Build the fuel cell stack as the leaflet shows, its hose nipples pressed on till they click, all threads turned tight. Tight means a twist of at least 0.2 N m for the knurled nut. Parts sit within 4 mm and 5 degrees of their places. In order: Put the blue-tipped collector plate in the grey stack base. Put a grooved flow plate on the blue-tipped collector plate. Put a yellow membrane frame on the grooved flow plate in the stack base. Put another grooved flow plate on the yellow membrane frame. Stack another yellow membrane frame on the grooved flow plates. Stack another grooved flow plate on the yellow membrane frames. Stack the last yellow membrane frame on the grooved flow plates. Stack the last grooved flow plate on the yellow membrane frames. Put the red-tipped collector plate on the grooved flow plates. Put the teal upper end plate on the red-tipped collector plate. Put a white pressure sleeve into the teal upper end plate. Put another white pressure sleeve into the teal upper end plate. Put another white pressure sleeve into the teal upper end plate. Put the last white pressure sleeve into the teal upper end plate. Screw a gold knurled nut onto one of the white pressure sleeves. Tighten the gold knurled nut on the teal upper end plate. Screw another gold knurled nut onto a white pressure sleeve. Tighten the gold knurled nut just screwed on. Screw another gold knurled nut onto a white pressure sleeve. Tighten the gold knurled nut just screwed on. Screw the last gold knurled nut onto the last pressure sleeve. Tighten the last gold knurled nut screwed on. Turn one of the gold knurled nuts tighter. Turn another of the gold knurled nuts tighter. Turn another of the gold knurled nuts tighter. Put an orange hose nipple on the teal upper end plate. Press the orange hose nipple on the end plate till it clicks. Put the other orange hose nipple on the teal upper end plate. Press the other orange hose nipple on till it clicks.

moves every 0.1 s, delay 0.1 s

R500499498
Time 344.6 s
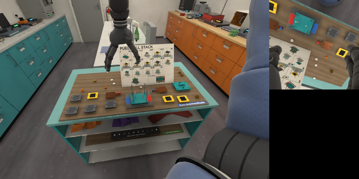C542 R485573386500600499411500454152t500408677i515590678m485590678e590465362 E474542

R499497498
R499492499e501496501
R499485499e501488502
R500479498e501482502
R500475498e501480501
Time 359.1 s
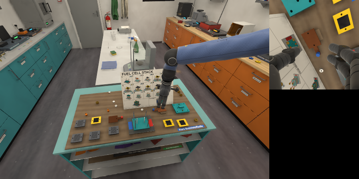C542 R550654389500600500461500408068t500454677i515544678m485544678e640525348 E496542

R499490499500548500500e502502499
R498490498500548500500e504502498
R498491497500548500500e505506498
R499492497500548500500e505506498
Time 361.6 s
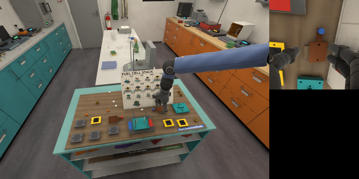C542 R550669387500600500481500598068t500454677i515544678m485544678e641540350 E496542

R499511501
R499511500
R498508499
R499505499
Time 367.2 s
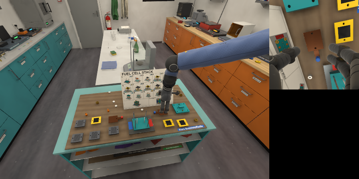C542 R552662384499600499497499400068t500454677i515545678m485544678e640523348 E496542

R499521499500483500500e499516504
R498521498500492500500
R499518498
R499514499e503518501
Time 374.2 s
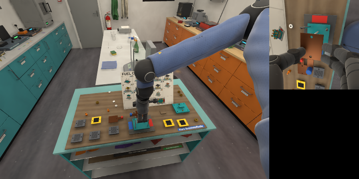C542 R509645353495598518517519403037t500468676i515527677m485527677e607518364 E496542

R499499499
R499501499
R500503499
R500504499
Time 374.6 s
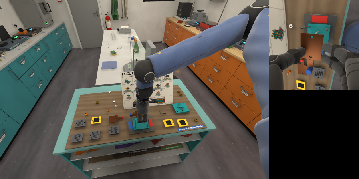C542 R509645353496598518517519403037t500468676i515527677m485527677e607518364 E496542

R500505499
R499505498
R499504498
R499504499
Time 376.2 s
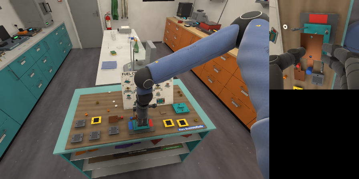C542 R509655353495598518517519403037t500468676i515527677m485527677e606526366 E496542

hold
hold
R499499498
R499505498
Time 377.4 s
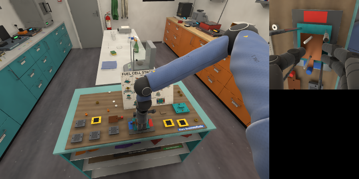C542 R509668353495598518517519403037t500468676i515527677m485527677e605536368 E496542

hold
hold
hold
R499499499t500520493i500487497m500488497
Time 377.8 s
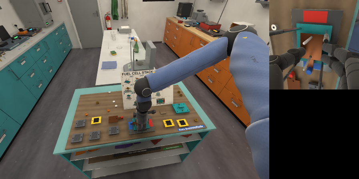C542 R509669353495598518517519403037t500468676i515527677m485527677e605537368 E496542

Rt500507498i500496499m500496499
Rt500499500i500501500m500501500
Rt500498500i500502500m500502500
Rt500496500i500503500m500503500
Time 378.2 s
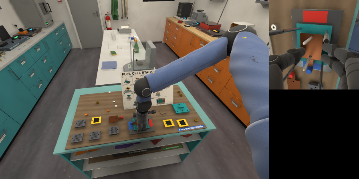C542 R509669353495598518517519403039t500467676i515528677m485528678e604537368 E496542

Rt500495500i500505500m500505500
Rt500487500i500514500m500514500
Rt500490501i500516501m500514501
Ri500516501m500514501
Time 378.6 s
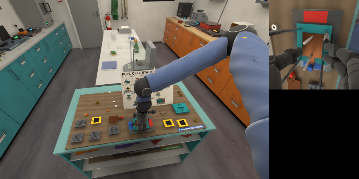C542 R509669353495598518517519403054t500458676i515535677m485536677e604537368 E496542

Ri500514501m500511501
Rm500509500
Ri500501500m500501500
R499497499i500496500m500498500
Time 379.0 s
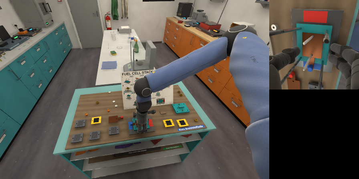C542 R509669353495598518517519403072t500454677i515550678m485548678e604537368 E496542

R499492499i500495500m500497500
R499486499
R499477499
R499469499m500499500
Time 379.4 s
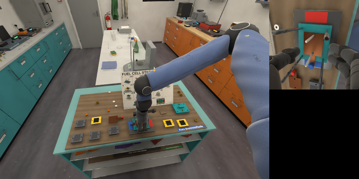C542 R509665353495598518517519403069t500454677i515545678m485546678e605535368 E496542

R498460498499500500500e508469492
R495453498498500500500e506462490
R487454497497500499500
R476462495496500499500
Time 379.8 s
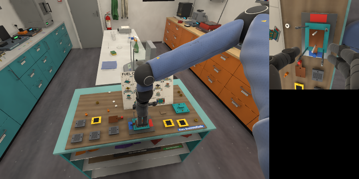C542 R508648353495598517517517403068t500454677i515545678m485545678e606522365 E496542

R463482493496500498500
R455503491495500498500
R453519490495500499500e451516517
R456526490495500499500e453520515
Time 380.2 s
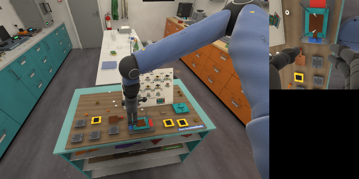C542 R493643350498599510517510402068t500454677i515545678m485545678e592516368 E496542

R459528490495500499500
R460529490495500499500
R462528491496500500500
R465528492497500500500
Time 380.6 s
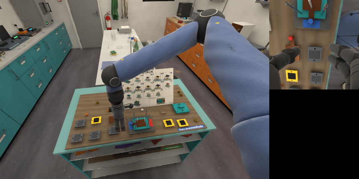C542 R476656345500600503517503402068t500454677i515545678m485545678e572525374 E496542

R472525493498500500500
R479522495498500500500
R489516497
R496511498
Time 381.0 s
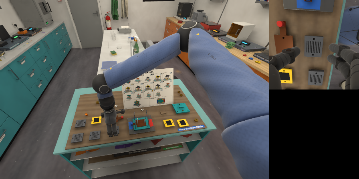C542 R466666343501600499517499401068t500454677i515545678m485545678e559536375 E496542

R499505498
hold
R499499499
Re501497500
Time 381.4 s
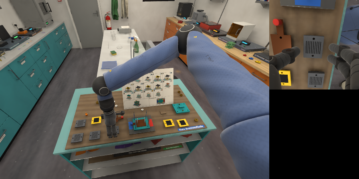C542 R465668343500600499517499401068t500454677i515545678m485545678e558539376 E496542

hold
hold
R500503500
R500508501501501500500
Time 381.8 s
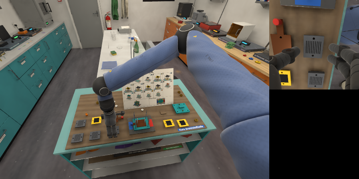C542 R465669343500600499517499401068t500454677i515545678m485545678e557538376 E496542

R500512500
R499513499
R499511499
R500508499
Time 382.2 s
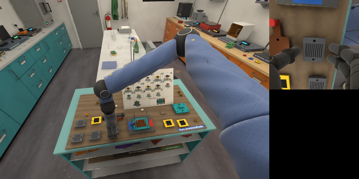C542 R466674343500600499516499401068t500454677i515545678m485545678e557542376 E496542

R500504499
hold
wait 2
Rt500505500i500495500m500495500
hold
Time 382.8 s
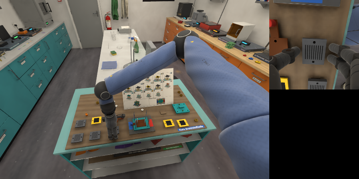C542 R466676343500600500516500401068t500454677i515545678m485545678e557544376 E496542

Rt500505500i500495500m500495500
Rt500505500i500495500m500495500
Rt500505500i500495500m500495500
Rt500505500i500495500m500495500
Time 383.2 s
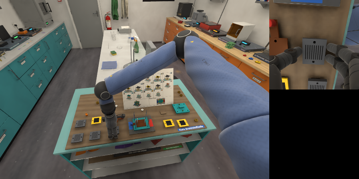C542 R466676343500600500516500401056t500461677i515539678m485539678e557544376 E496542

Rt500501500i500499500m500499500
Rt500504499i500497499m500497499
Rt500508498i500495499m500494499
Rt500511497i500492498m500492498
hold
Rt500510498m500492499
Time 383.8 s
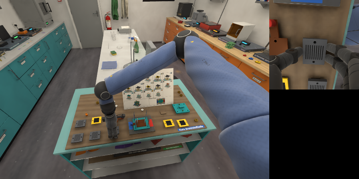C542 R466676343500600500516500401052t500463676i515537678m485537678e557544376 E496542

Ri500492499
hold
hold
R499494499
R500488499
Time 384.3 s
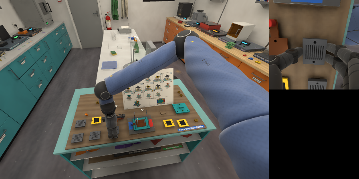C542 R466676343500600500516500401051t500463676i515537678m485537678e557544376 E496542

R505481501
R512475503
R520468505
R527463506e536470495
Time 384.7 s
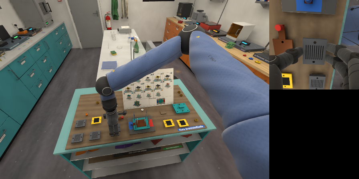C542 R470668344500600500516500401051t500463676i515537678m485537678e561539376 E496542

R532460507e540466492
R535459508
R536459509
R536459509
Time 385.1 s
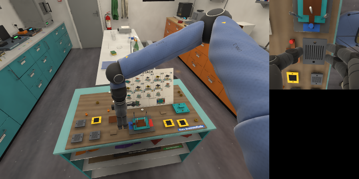C542 R483651348499600500516500401051t500463676i515537678m485537678e577525373 E496542

R539463509
R541468510e551479481
R543480511e551488481
R542495511e546498483
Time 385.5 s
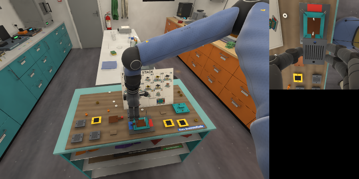C542 R500637353499600500516500401051t500463676i515537678m485537678e598514366 E496542

R530511507e532509490
R516521503e515516498
R504520501
R499513500
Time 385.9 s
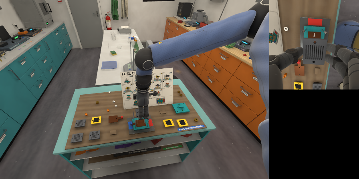C542 R511642356499600499516499401051t500463676i515537678m485537678e611516362 E496542

hold
R499501498500500500500
hold
hold
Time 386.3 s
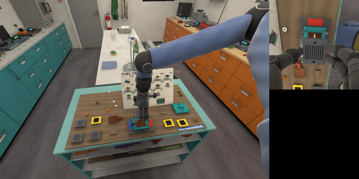C542 R511645356500600499516499401051t500463676i515537678m485537678e611519363 E496542

R499503499
R499509499500499500500
R499514499
R499515499
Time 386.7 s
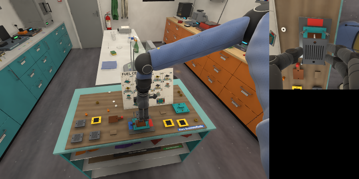C542 R511647356500600499517499401051t500463676i515537678m485537678e611520363 E496542

R499514499500500500500
R499512499
R499509499
R499507499500500500500e500505501
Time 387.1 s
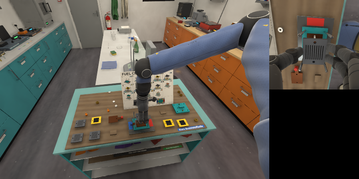C542 R511654356500600499517499401051t500463676i515537678m485537678e610525365 E496542

R499506499
R499507499
R499510498
R499513499
